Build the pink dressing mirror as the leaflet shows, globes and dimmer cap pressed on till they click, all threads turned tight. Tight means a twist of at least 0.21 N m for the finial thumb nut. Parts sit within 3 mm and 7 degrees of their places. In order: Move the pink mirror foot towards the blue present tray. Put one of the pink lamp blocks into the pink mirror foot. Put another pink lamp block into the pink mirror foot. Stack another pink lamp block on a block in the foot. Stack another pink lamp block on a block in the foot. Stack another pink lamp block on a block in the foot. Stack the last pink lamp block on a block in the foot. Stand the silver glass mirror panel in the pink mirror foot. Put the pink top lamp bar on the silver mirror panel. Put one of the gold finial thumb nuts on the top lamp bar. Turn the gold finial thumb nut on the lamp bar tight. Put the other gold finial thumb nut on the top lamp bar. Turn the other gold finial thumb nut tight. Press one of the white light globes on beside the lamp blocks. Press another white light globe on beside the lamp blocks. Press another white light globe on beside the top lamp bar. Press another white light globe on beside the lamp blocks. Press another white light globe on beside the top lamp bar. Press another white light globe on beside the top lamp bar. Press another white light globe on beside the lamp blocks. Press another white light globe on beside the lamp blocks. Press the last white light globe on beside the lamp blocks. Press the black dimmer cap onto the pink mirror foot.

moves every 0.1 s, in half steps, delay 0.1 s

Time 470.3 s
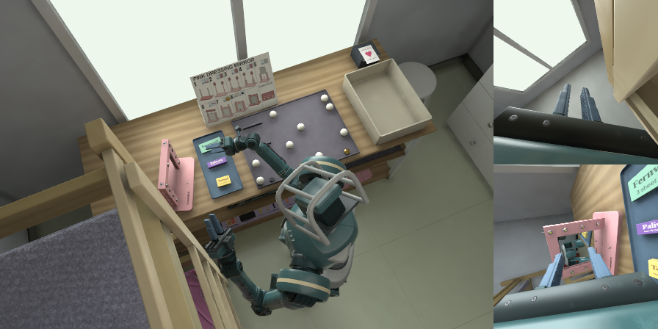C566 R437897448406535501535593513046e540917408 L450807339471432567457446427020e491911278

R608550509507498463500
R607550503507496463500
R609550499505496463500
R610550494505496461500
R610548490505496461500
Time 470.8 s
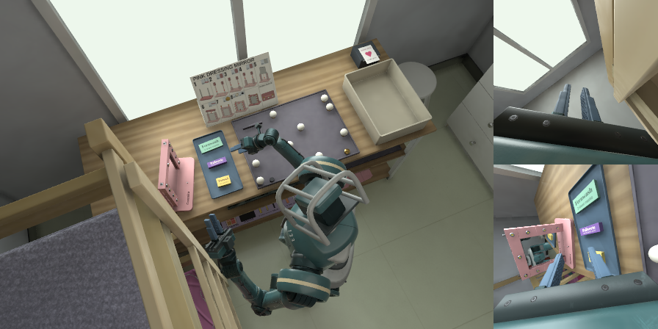C566 R463909450421562502561577519046e560917413 L450807339471432567457446427020e491911278

R611546488503496461500
R611544488503496461500
R613542488503494461500e568482492
R615540488501494462500
R615538488501494464500
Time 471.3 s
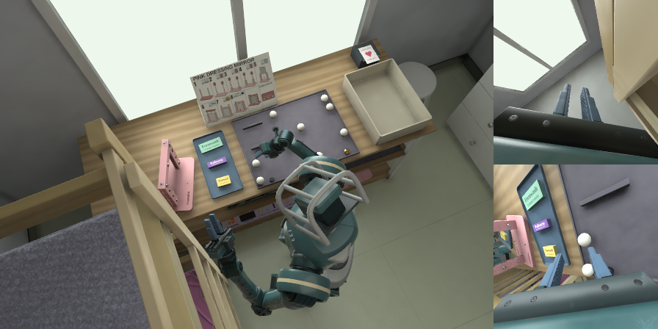C566 R496922447450587503585547524046e580912413 L450807339471432567457446427020e491911278

R616534490501494464500e588450506
R616532490499494464500e591440511
R616530492499496464500e589430512
R614526494499496466500e577434499
R602520495498496470500e555448488
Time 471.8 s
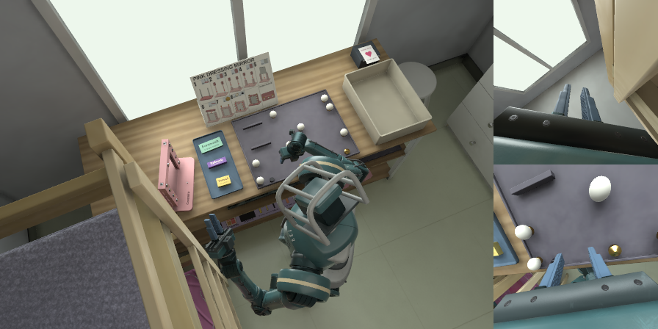C566 R528931444482598501594517529046e603899413 L450807339471432567457446427020e491912278

R582516496499496476500
R546510499500498484500
hold
R500500500
hold
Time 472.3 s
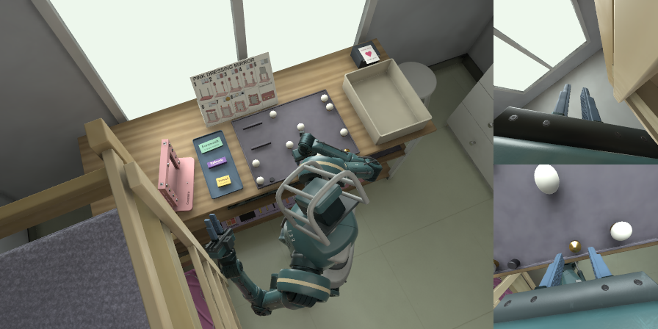C566 R546935444500600501595500531046e612890410 L450807339471432567457447427020e491911278

R500504500
R500520498
R499536496498500502500
R499540496
R502536498
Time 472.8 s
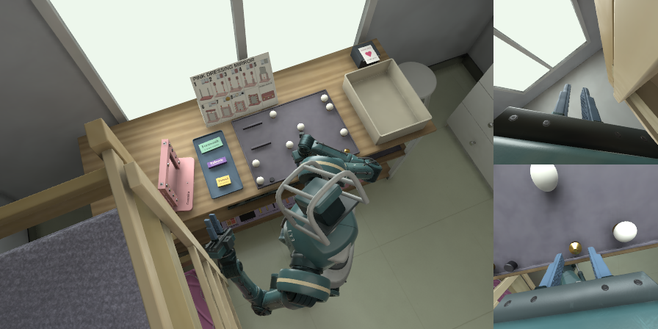C566 R545939443500600500595500531046e612891409 L450807339471432567457446427020e491911278

R500534498
R500532498500500500460
R500520500500498500460
R500508500500498500460
R500500502500500500466
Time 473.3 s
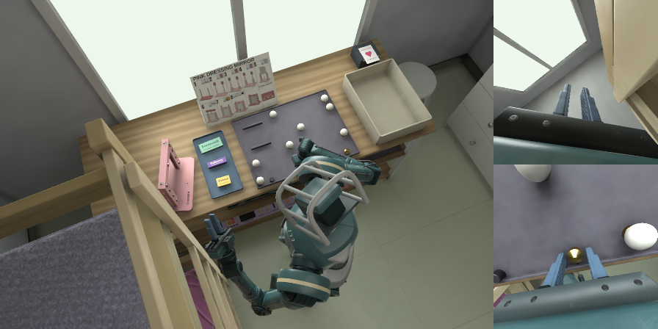C566 R546948443500600500595500532034e612892407 L450807339471432567457446427020e491911278

hold
hold
R498500500
hold
hold
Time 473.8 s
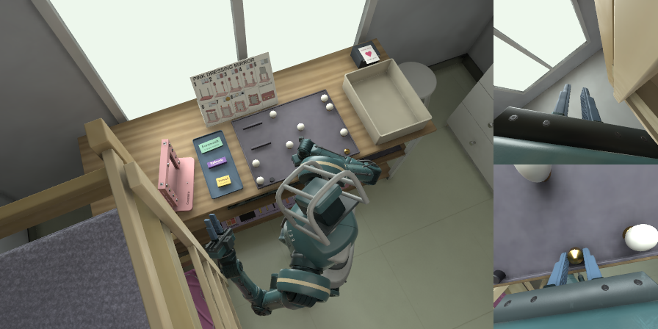C566 R545948443500600500595500532028e612892407 L450807339471432567457447427020e491911278

R500466500
R502436502
R512428514
R523442531502500500500
R529476544
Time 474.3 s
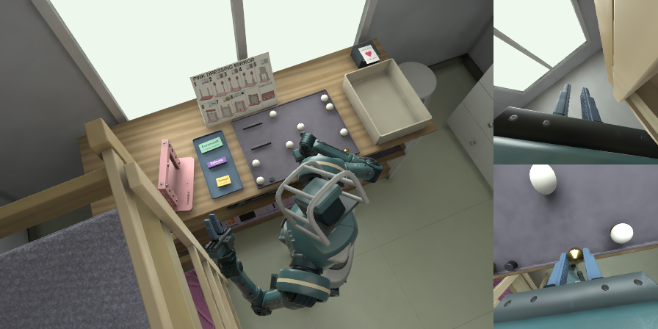C566 R547935445499600500595501532028e613890409 L450807339471432567457447427020e491911278

R527506549500500500500
R519512532
R508506511
hold
hold
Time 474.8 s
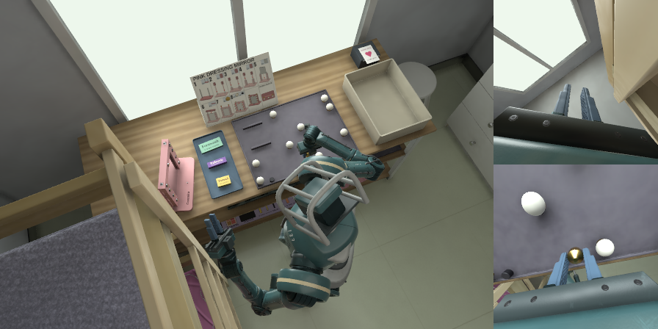C566 R552935453499600500595501532028e614888411 L450807339471432567457446427020e491911278

R500524498
R499546496498500498500
R500548498
R498538500
R498530498
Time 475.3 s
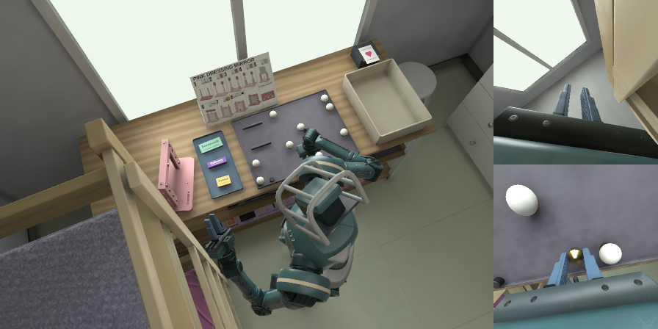C566 R552944453500600499595500532028e613889410 L450807339471432567457446427020e491911278

R500524498
R500514500
hold
hold
hold
R500502502502500500512
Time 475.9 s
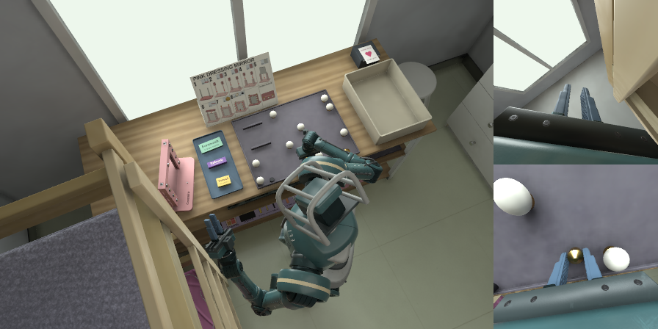C566 R552948452500600499595500532028e613891409 L450807339471432567457447427020e491911278

hold
hold
hold
R500486500
R500464500
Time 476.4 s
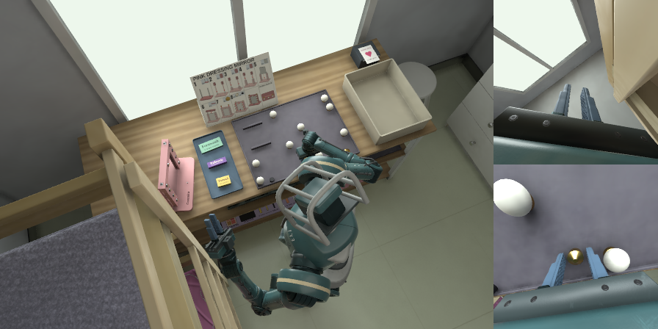C566 R552948453500600500595500532040e613891409 L450807339471432567457446427020e491911278

R498442502
R494430503498500500500
R494446503498500500506
R502484500500500500500
R506506499
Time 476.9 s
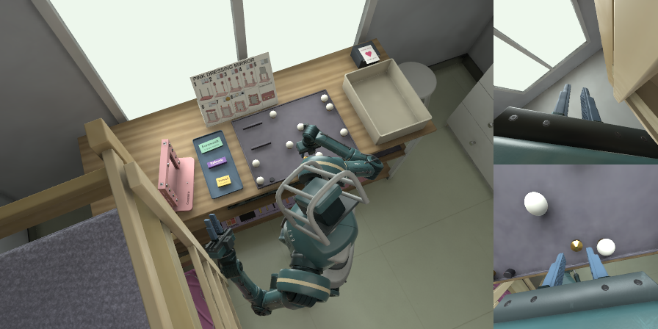C566 R551934453500600499595500532040e613888412 L450807339471432567457447427020e491911278

hold
hold
hold
hold
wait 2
R500518500
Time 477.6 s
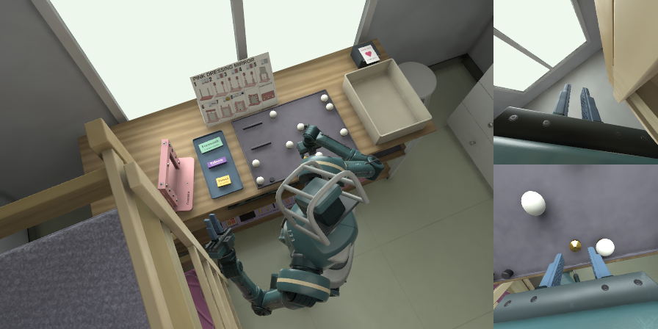C566 R552935453500600500595500532046e614888411 L450807339471432567457447427020e491911278

R500538498
R500542498
R500536498
R500532500
R500530500502500500460
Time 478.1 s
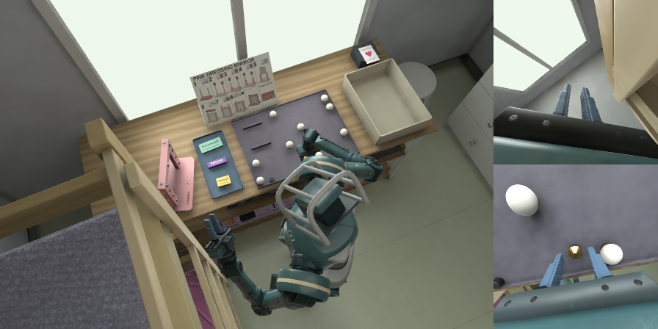C566 R552944453500600499595500532046e613890409 L450807339471432567457446427020e491911278

R500520500502500500460
R500508500500500500460
hold
hold
R500466500
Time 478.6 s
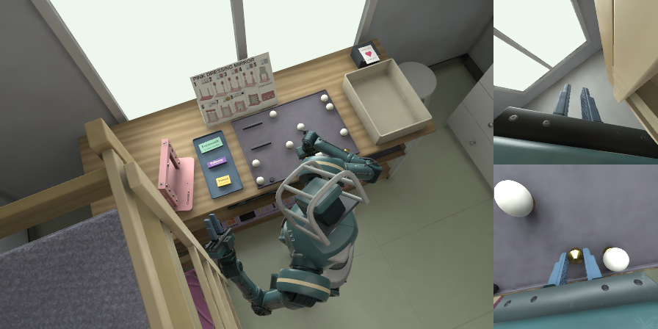C566 R552948453500600500595500532028e613891408 L450807339471432567457447427020e491911278

R499432504e509482521
R493422521
R486436540
R482476555
R482514555
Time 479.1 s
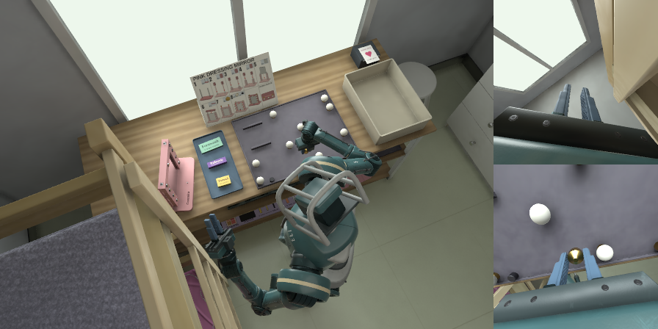C566 R550932459500600500595500532028e612888416 L450807339471432567457446427020e491912278

R489518534
R496508513
hold
hold
R502522498
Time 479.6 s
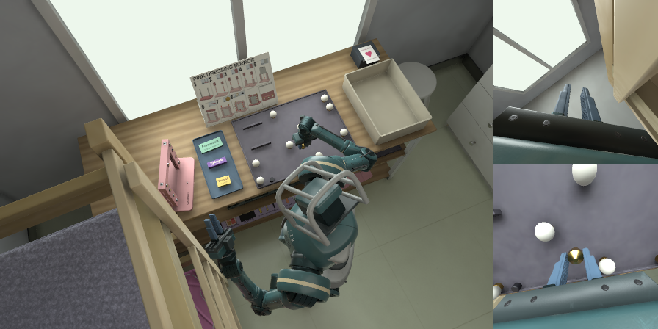C566 R548935465500600500595500532028e609889422 L450807339471432567457447427020e491912278

R502544498
R500548498
R500538498
R500530500
R500524500
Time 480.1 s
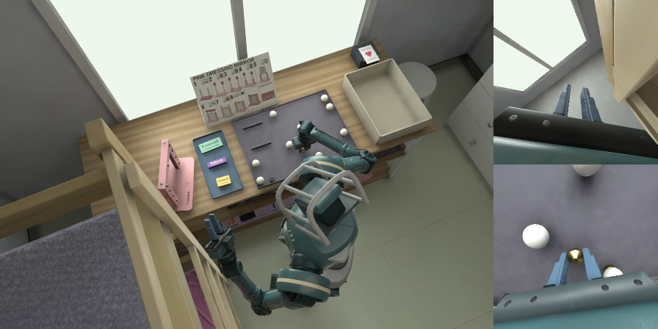C566 R548945465500600500595500532028e608891420 L450807339471432567457446427020e491912278

R500514500
hold
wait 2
R500502500500502500512
hold
hold
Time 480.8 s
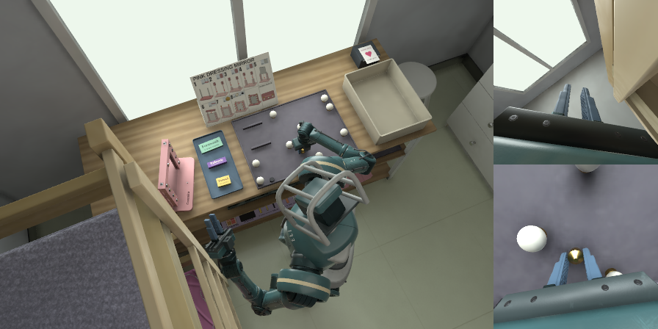C566 R548948465500600500595500531028e608892419 L450807339471432567457447427020e491912278

hold
R500482500
R500452500
R500440500500498500506
R500446500
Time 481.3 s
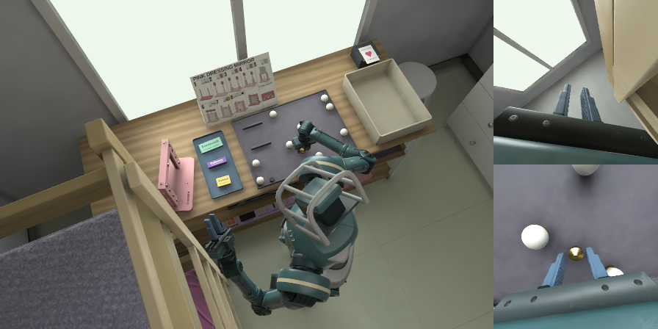C566 R548943465500600500595500531040e608891420 L450807339471432567457446427020e491912278

R500464500500500500500
hold
R500498500
hold
hold
R500518500
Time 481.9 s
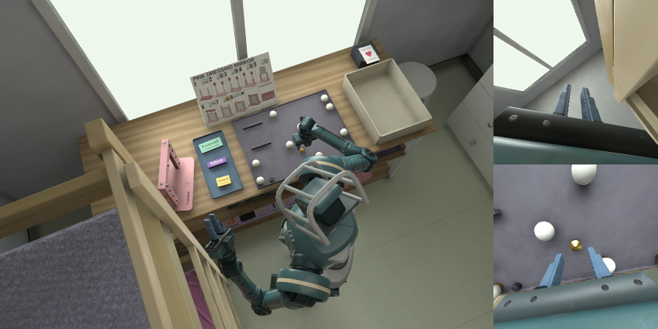C566 R548935465500600500595500531046e609889421 L450807339471432567457447427020e491912278

R502536500
R502542500
R500536500
R500532500
R500530500500500500460
